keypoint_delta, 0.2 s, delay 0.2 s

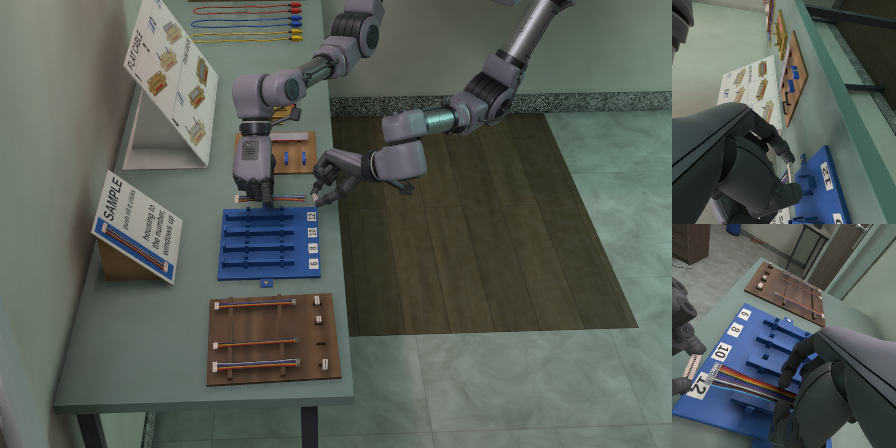R -130 1092 1446, 14 99 3, -13 5 -99, 6, tips 15 30 109, 22 58 109, 5 45 65, -12 42 57, -28 40 52. L -31 1084 1455, -72 67 -20, 38 13 -91, 11, tips 15 -28 124, 22 -64 126, 5 -45 64, -12 -42 58, -28 -39 52. Base. Camera 1146, 0 62 78, 100 -1 0

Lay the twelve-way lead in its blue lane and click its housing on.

R491527498498501494500500506t501505497i499496498m500500500r500499501l500500500 L493510499496499512505502491t501492498i499507497m500500500r500501501l500501501 B500500500
